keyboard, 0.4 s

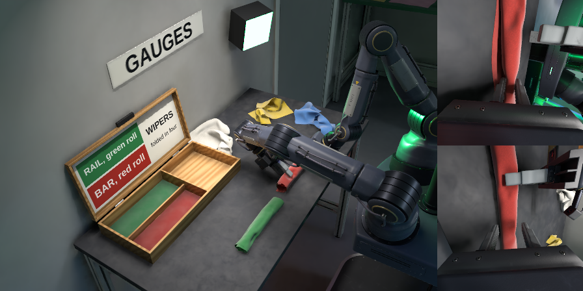R 265 1011 1184, -51 79 35, -65 -61 44, 47. L 185 1038 1127, 65 62 -44, 51 -79 -34, 18. Base. Camera 1068, -4 62 79, 100 7 0

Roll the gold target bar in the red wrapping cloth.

R> a23 f17 s9 L> s1 x10
